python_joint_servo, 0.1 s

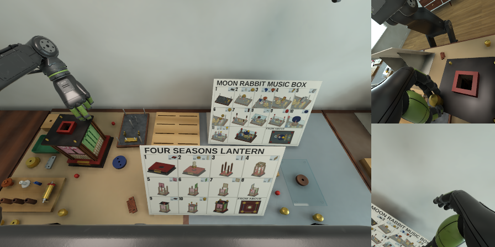R joints 116 48 -73 82 82 -98 32, 530 -289 570, -1 0 -100, 100 0 -1, 96, tips 15 -12 123, 21 106 124, 4 106 125, -13 107 122, -28 104 102. L joints 84 51 -93 59 119 -105 -131, 459 375 217, 1 -1 -100, 77 64 0, 18, tips 16 -29 124, 24 -61 125, 6 -62 125, -10 -43 56, -22 -42 51. Torso joints 473. Base. Head 0 55. Camera 97 1 680, 57 0 -82, 0 -100 0
right.servo_j([2.025, 0.845, -1.273, 1.438, 1.425, -1.708, 0.563])
right.gripper.move(0.096)
right.move_thumb(0.015, -0.012, 0.123)
right.move_index(0.021, 0.106, 0.124)
right.move_middle(0.004, 0.106, 0.125)
right.move_ring(-0.013, 0.107, 0.122)
right.move_little(-0.028, 0.104, 0.102)
left.servo_j([1.471, 0.891, -1.629, 1.037, 2.074, -1.840, -2.279])
left.gripper.move(0.018)
left.move_thumb(0.016, -0.029, 0.124)
left.move_index(0.024, -0.061, 0.125)
left.move_middle(0.006, -0.062, 0.125)
left.move_ring(-0.010, -0.043, 0.056)
left.move_little(-0.022, -0.042, 0.051)
torso.move(0.473)
base.move(0.000, 0.000, 0.000)
head.move(0.001, 0.960)

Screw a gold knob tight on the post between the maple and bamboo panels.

right.servo_j([2.027, 0.843, -1.272, 1.437, 1.426, -1.710, 0.563])
left.servo_j([1.481, 0.853, -1.642, 1.030, 2.010, -1.899, -2.397])
left.gripper.move(0.004)
left.move_ring(-0.011, -0.043, 0.056)
head.move(-0.002, 0.958)
